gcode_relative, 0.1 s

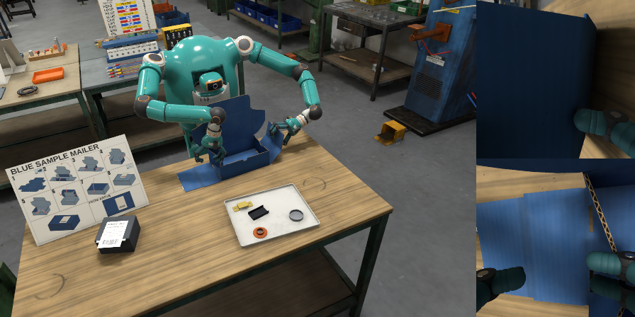R 464 -161 887, -13 -24 -96, 2 97 -25, 50, tips 0 -33 130, 12 32 131, -12 36 132. L 470 156 897, -8 -92 -39, 1 39 -92, 29, tips 0 23 129, 12 -23 130, -12 -23 131. Base. Camera 1584 -461 1739, -75 30 -59, 41 91 -7

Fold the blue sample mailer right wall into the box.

T1 G91 G1 X0.0 Y0.0 Z0.0 A0.0 B0.0 C0.0 S51.5
T2 G91 G1 X0.5 Y-10.7 Z3.3 A1.1 B0.0 C0.3 S29.4
